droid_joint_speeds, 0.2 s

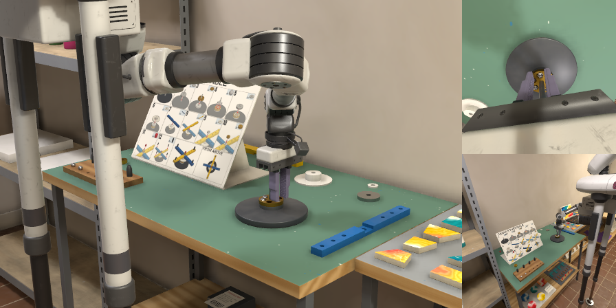R joints 78 101 -111 127 87 -66 -43, 596 -119 59, 0 0 -100, -100 -2 0, 22. Torso joints 688. Base. Camera -483 -1117 603, 65 70 -29, 73 -68 -2

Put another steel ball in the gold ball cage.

[0.19, 0.26, 0.49, 0.12, 0.48, -0.24, -0.14, 0.80, 0.000, 0.000, 0.000, 0.00]
